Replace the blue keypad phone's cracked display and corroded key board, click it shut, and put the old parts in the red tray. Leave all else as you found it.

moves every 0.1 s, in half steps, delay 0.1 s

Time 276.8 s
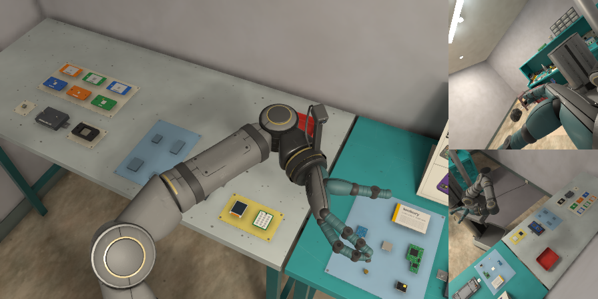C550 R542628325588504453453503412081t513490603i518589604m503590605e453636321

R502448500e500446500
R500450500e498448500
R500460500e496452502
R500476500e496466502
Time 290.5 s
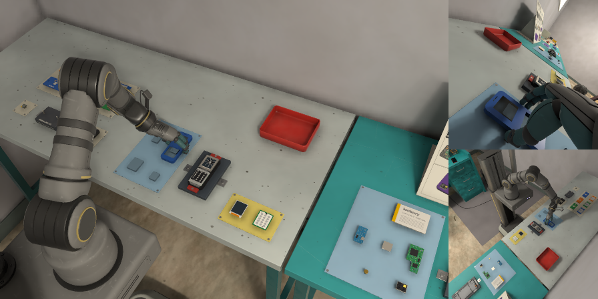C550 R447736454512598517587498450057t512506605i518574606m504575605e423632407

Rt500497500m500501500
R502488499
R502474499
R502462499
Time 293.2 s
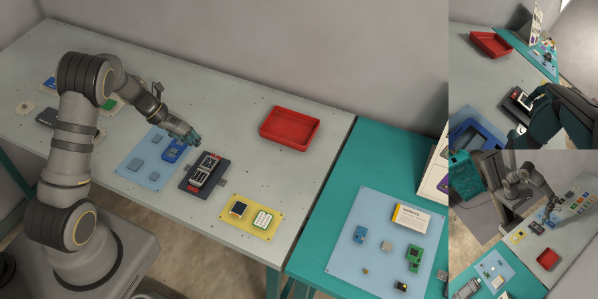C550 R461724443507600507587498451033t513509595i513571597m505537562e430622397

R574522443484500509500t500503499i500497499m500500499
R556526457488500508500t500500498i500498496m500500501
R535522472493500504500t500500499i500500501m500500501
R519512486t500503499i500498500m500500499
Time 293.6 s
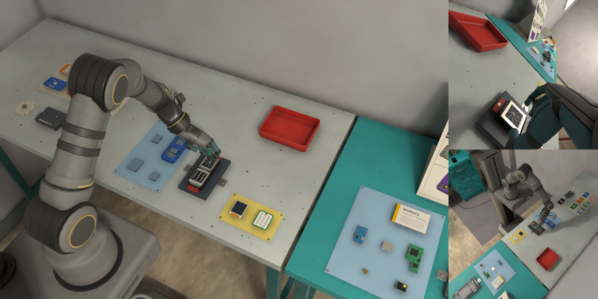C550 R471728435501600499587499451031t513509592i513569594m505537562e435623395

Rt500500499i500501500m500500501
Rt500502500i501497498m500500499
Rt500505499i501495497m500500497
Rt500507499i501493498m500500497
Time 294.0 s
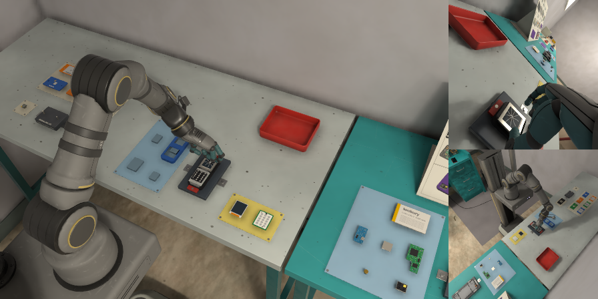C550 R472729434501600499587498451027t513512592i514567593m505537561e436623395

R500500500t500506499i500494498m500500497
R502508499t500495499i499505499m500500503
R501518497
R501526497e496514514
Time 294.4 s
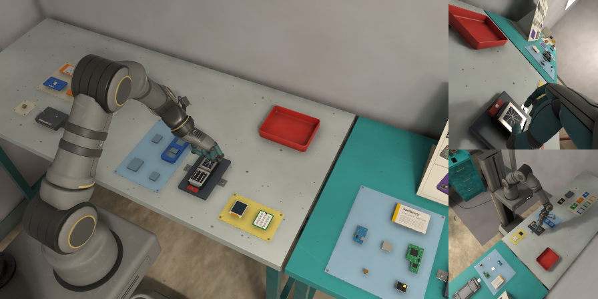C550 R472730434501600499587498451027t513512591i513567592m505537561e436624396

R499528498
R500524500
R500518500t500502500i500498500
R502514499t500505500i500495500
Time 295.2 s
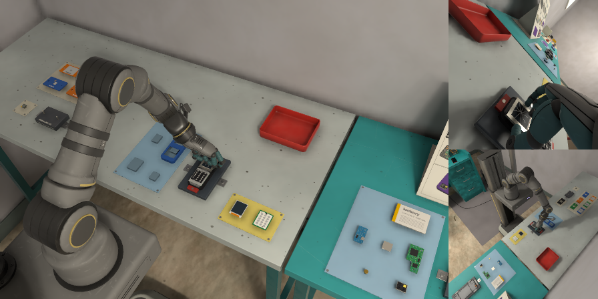C550 R472735434501600499587498451023t514516591i513565592m505537562e436627398

Rt499500499i500497499
Rt499504499i501492498m500500497
Rt501508498i502488496
Rt501505499i501492498
Rt501507498i501490497m500500497
Rt501508498
R500498500t501509498i502489497m500500497
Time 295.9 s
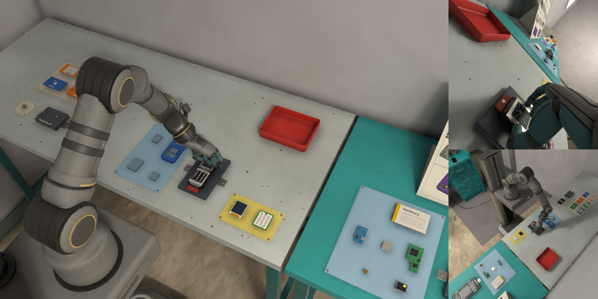C550 R472735434501600499587498451022t513516590i514563591m505537558e436627398

R500496500i502488497m500500497
R500494500
hold
R499494503t501510497m500500498
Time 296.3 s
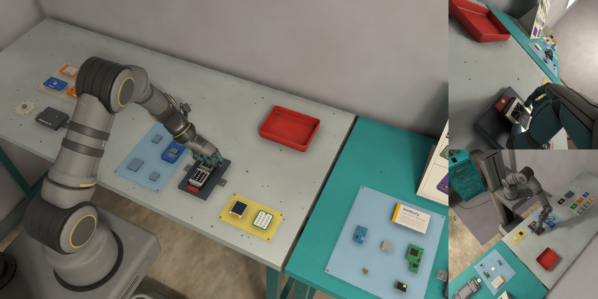C550 R472735434501600499587498451022t513516591i514563592m505537555e436627398

R499492503
hold
R500492500
R500490500
hold
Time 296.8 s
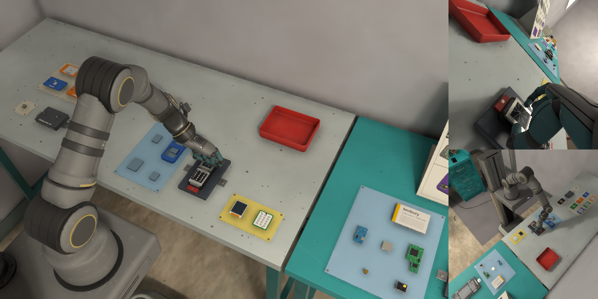C550 R472735434501600499587498451021t514516591i514563592m505537553e436626398

R500490500
R500488500
hold
R500488500t501512496i502486494m500501499
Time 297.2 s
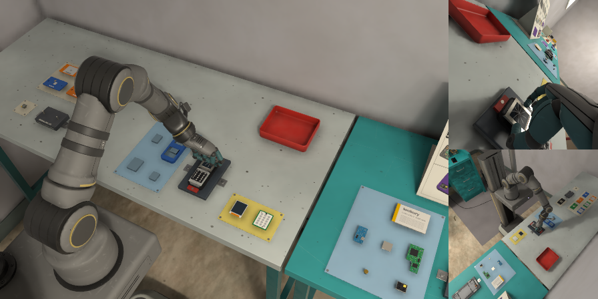C550 R472734434501600499587498451021t514516591i514563593m505537553e436626397

R500492500
R500496500
R500496500
R500494500
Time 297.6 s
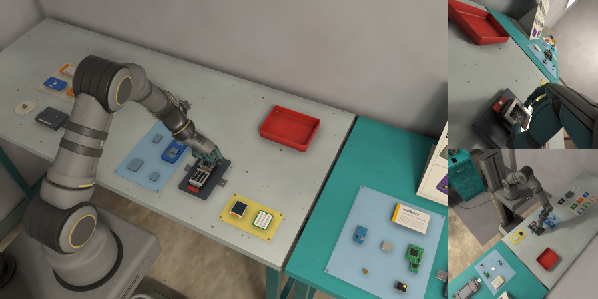C550 R472733434501600499587498451022t514516591i514562592m505538553e436625397

R502494499
R502490499
R502488499
R502486499
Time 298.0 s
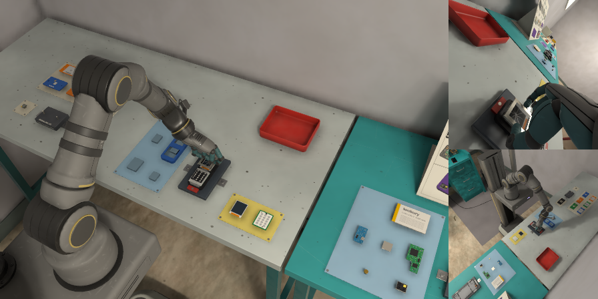C550 R472731434501600499587498451022t514516591i514562592m505538553e435624396

hold
hold
R500498500
hold
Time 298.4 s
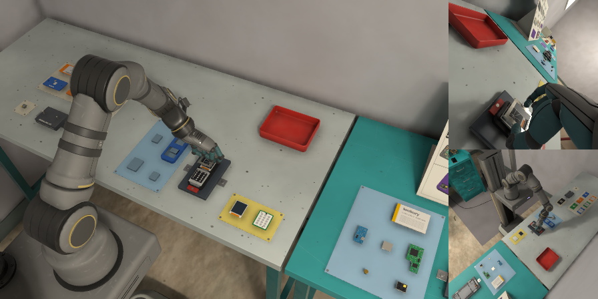C550 R472730434501600499587498451022t514516591i514562592m505538553e435624396

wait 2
R489492504
R474484510t501511497i502487495
R446476521502500499500i502488495
R422472531t500510497
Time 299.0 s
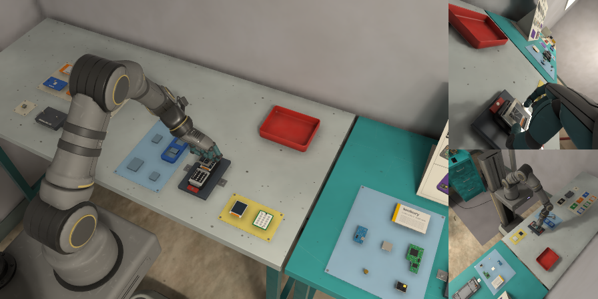C550 R469728435501600499587498451022t514516591i514562592m505538553e433623396

R399474538501498497500
R388480544501498497500i501489496
R380490546501498497500t500509498
R378502547501498497500
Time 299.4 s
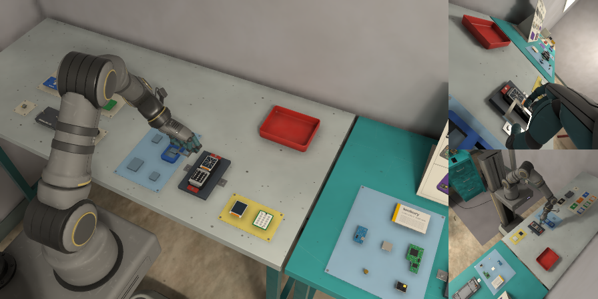C550 R453724442503600500587497451022t514516591i514562592m505538553e427622398

R382516545503498497500
R388528544
R404542536501498497500
R424552530
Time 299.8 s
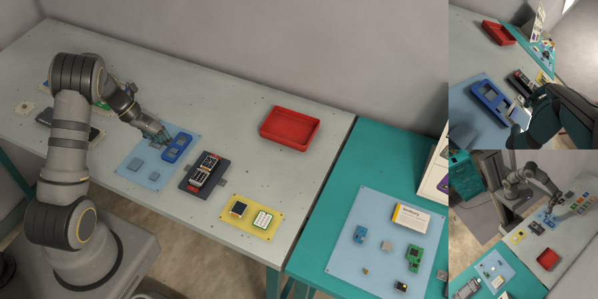C550 R432727450505600501588497452022t514515591i514562592m505538553e420629405

R452556519
R472554511502500499500
R489544504
R496532501
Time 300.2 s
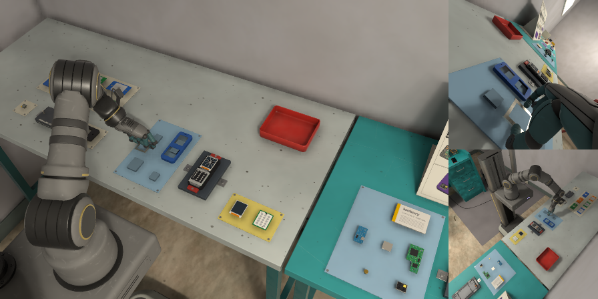C550 R424737453506600501588496453022t514515591i514562592m505538553e416637410

R502518499
hold
hold
Rt500507498i501493497
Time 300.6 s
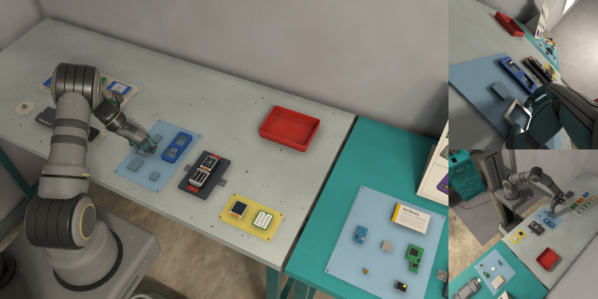C550 R423740453506600502588496453022t514515591i514562592m505538553e416638411

R502500499t500502499i500497499
Rt500499500i500501500
Rt500498500i500501500
Rt500497500i500502500
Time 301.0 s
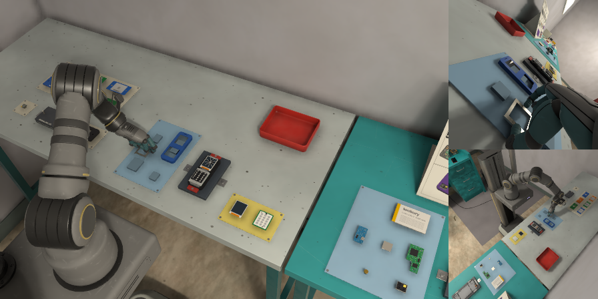C550 R423740453506600502588496453023t514515591i514562592m505538553e416638411

Rt498495500i499506500m500499503
R502498499i499507499m500499506
Rt499497500m500498506
Rm500500505
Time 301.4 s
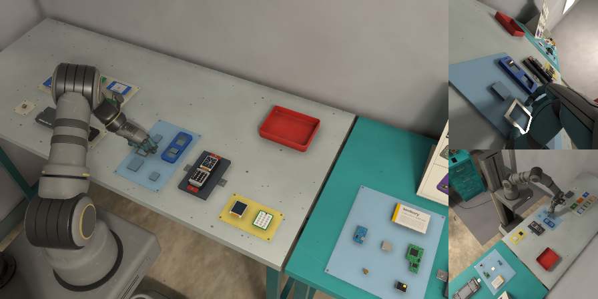C550 R424740453506600502588496453030t512510591i513568592m505537557e416638411

R502490499m500500504
R502476499
R513456494504500499500t500501500i500498500m500500502
R531434486508500498500t500504500i500496500m500501500
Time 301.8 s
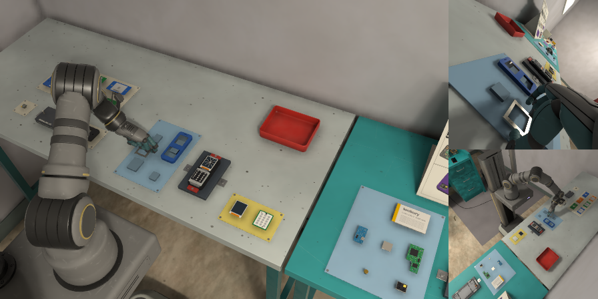C550 R424738453506600502588496453032t512509591i513570591m505536561e416636410

R559424475511500494500t500501500i500499500m500500501
R585432465515502493500t501504499i501496499m500500499e517424442
R606450458518502490500t501501499i500499500m500500501
R619468452520502490500t501499500i500501501
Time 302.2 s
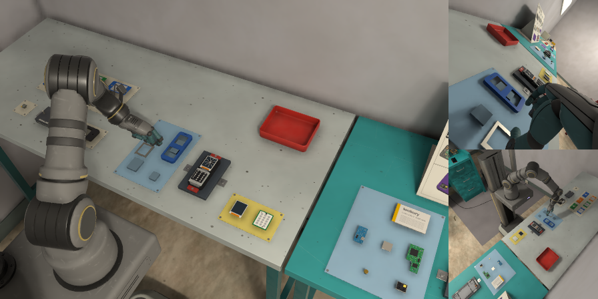C550 R434726449509599509588497452027t513512591i513566591m505537562e420624401

R624484448520502490500t500498500i500502501
R626498448520502490500i500501500
R622510449518502492500
R615522453517502493500
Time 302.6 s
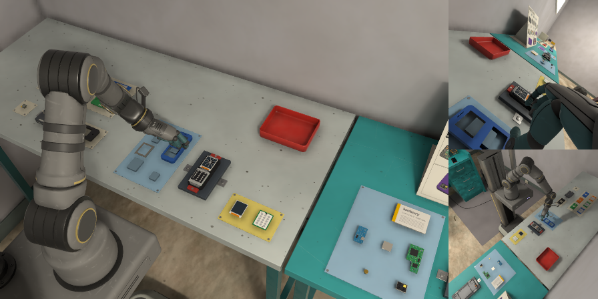C550 R455724441515597521587497451029t513511591i513567592m505537563e424618394

R599526461513502494500
R575528470509500495500
R547520481505500496500
R524512490
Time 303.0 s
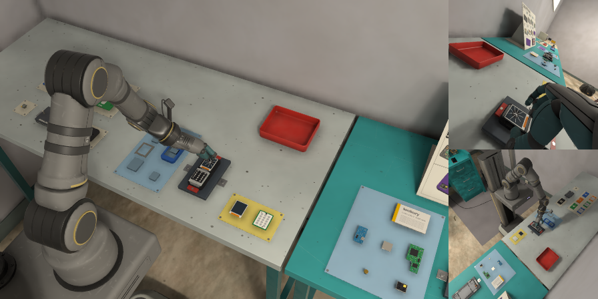C550 R471728435518594528587498450029t513511590i513567591m505537563e428619393

hold
hold
hold
hold
R500508500
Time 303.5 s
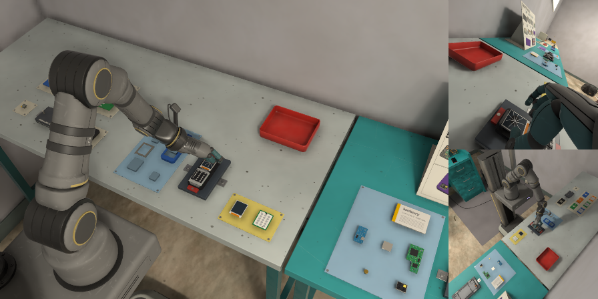C550 R473729435519594528587498450029t513511590i513567591m505537563e428619394

R500516500
R501524502502500499500
R501526502
R500524500
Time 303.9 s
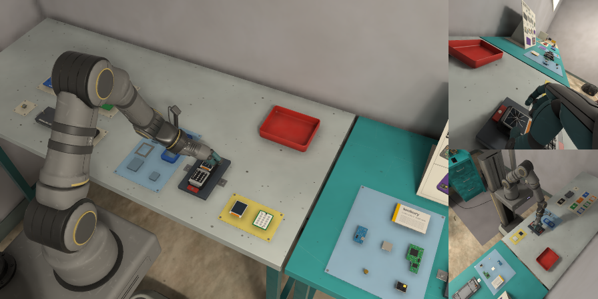C550 R473732435519594529587498450029t513511590i513567591m505537563e429621396

R500518500t500502500i500497500
R502512499t500505500i500495500
hold
Rt501504500i501495500
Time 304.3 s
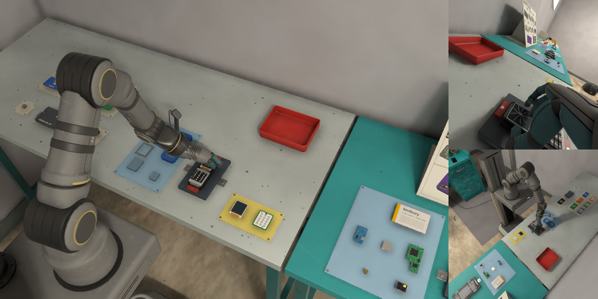C550 R473735435519594529587498450023t513515591i513563591m505537563e429623398

Ri501495500
Ri500495500
Rt500501500i500495500
R500500500t500503500i500501500
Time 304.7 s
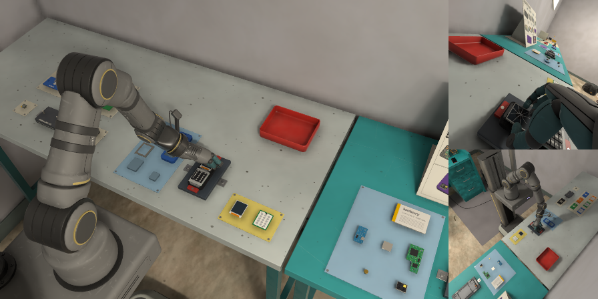C550 R473735435519594529587498450019t514517591i514559592m505537563e429623398

Rt500504500i500501500
Rt500501500i501497499
Rt500502499i501493498m500500498
R502498499t500505498i501491497m500500497
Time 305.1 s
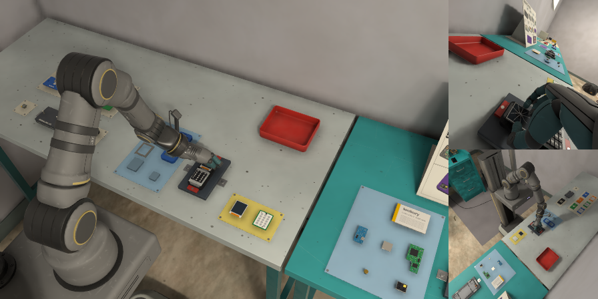C550 R473735435519594529587498450018t514518591i514560592m505537562e429623398

R500494500
R500488500m500500497
R500480500
R500476500m500500497
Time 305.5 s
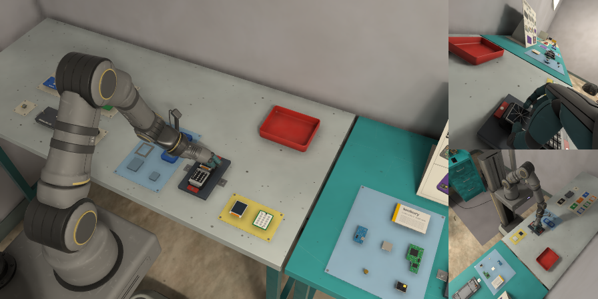C550 R473733435519594529587498450018t514518591i514559592m505537558e429622397

R502474499
R502478499
Rm500500498
hold
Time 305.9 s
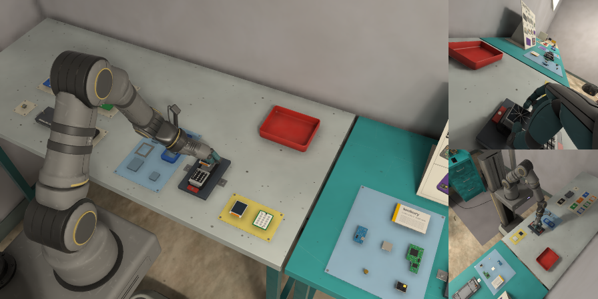C550 R473730435519594529587498450018t514518591i514559592m505537556e428619394

hold
Rm500500498
hold
R503498501
R513496508
R528494516500496500500
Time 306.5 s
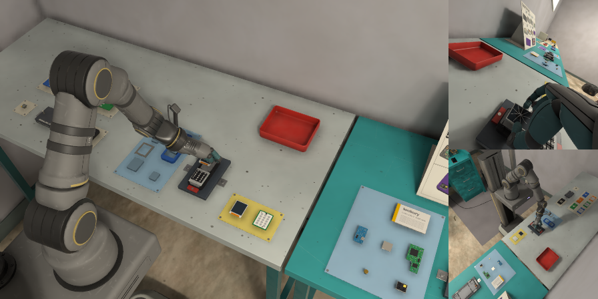C550 R473729435519594529587498450018t514518591i514559592m505537553e428619394

R554492531500492500500
R576490543501486502500
R595488556501482502500
R605490561503476501500
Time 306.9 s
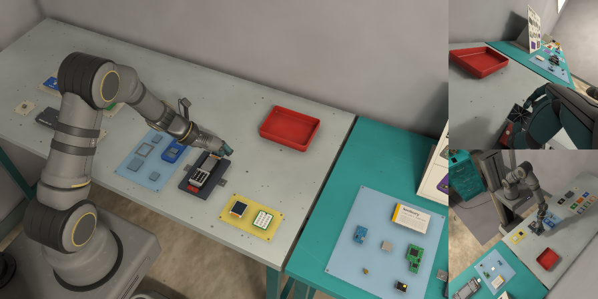C550 R484728442516594530590499456018t514518591i514559592m505537553e433622395

R610492564502474499500
R613496565502472499500
R613498565502472499500
R615502565502472499500
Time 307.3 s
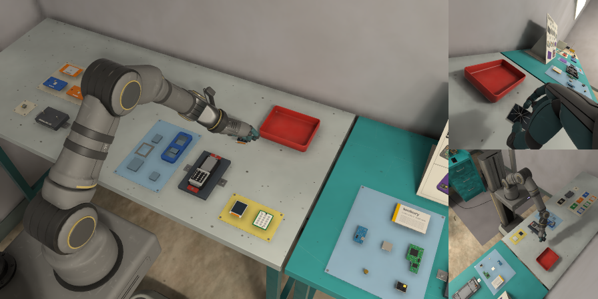C550 R503727453511594533595499470018t514518591i514559592m505537553e442629396

R613506567502472499500
R611508568502474499500
R606512565503476501500
R600514559503480501500
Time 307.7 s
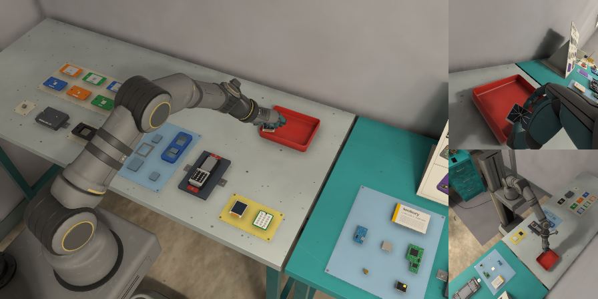C550 R521728465506594534599499485018t514518591i514559592m505537553e454643396

R581514544504486499500
R560510530504490499500
R533506517
hold
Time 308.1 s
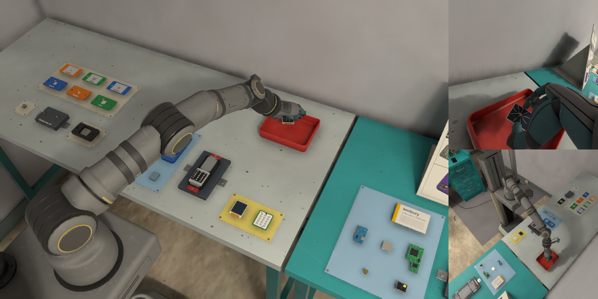C550 R532730471503593536600500492018t514518591i514559592m505537553e460658396

hold
hold
hold
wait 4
R495510504
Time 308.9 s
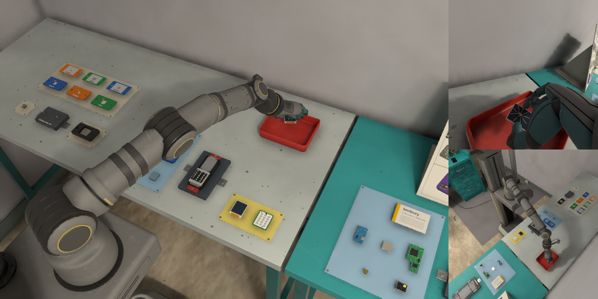C550 R533731471503593536600499493018t514518591i514559592m505537553e460659396

R494524506
R492538507
R495544504
R496540501
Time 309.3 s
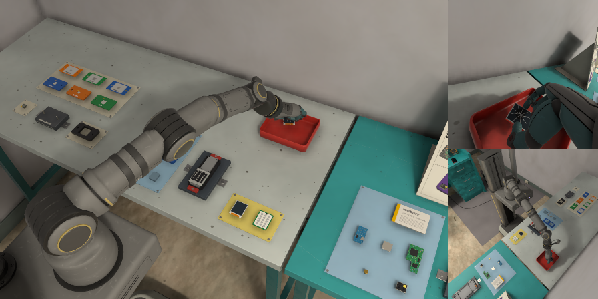C550 R532735472503593536600499493018t514518591i514559592m505537553e460663397

R498530501
hold
Rt501504498i501494498m500501499
Rt500502500i500498500m500501500
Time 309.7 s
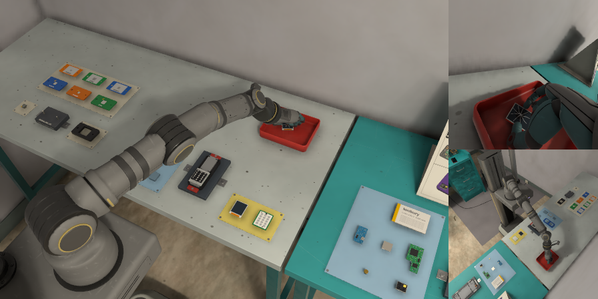C550 R531740472503593536600499493018t514518591i514559592m505537553e459667398

Rt500499500i500501500m500499500
R500498500t499498500i500502500m500499501
Rt499497500
Rt499495500i499505500m500500502
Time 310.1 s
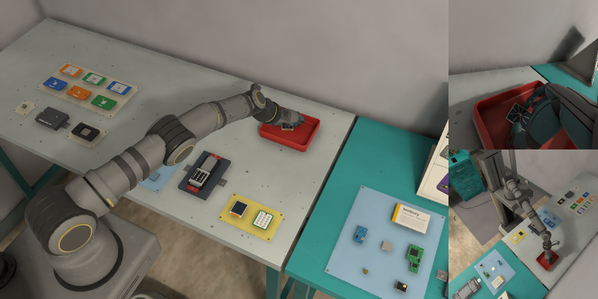C550 R531740472503593536600499493020t514516591i514561592m505537554e459667398

Rt498495500i499507500m500500505
Rm500500505
Rm500500505
R502490499t501499500m500500504
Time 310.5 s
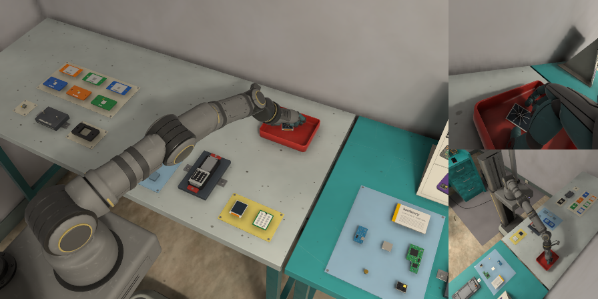C550 R531740473503593536600499493028t512511591i513567592m505536558e459666398

R502476499m500500503
R498454492
R490432482500502500500
R477426459498506501500
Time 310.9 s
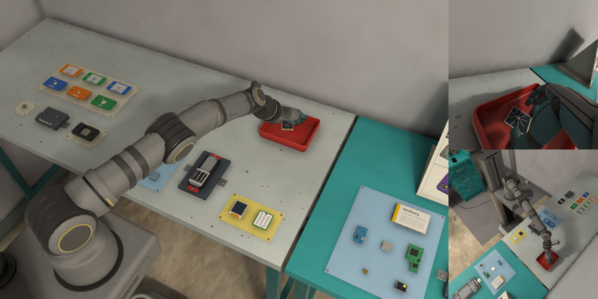C550 R531735472503593536600499492029t513511591i513568592m505536562e460659396

R461440428498512501500e474366479
R448462401498516501500
R441478386498520501500
R438486381498522501500
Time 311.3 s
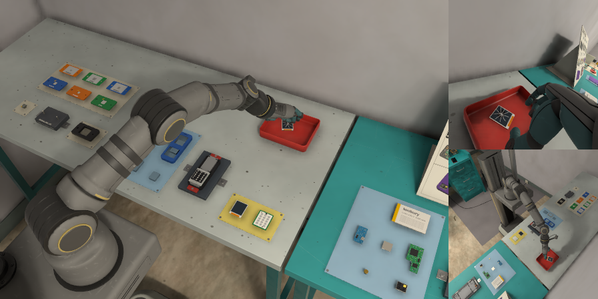C550 R525725460506593536599499486029t513511591i513568592m505536562e454637393

R438494381498522501500
R436498382498524501500
R436504382498524501500
R436506384496526501500
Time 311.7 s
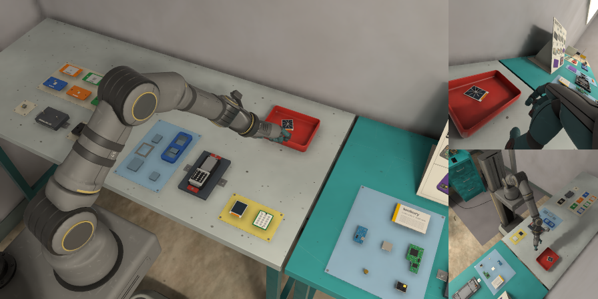C550 R514724440511593534596499473029t513511591i513568592m505536562e444624390

R436510384496524501500
R437514386498524501500
R439518385498522501500
R440524389498520501500
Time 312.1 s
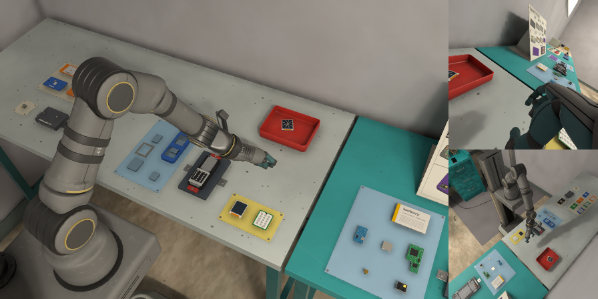C550 R504726421515594532592499460029t513511591i513568592m505536562e439617386

R444528394497518499500
R451528411498514501500
R462524432498510501500
R476516457
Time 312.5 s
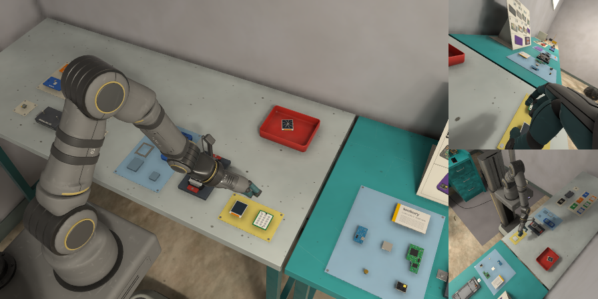C550 R495730403519594529587498451029t513511591i513568592m505536562e438615383

R488510476
R497504490500502500500
hold
hold
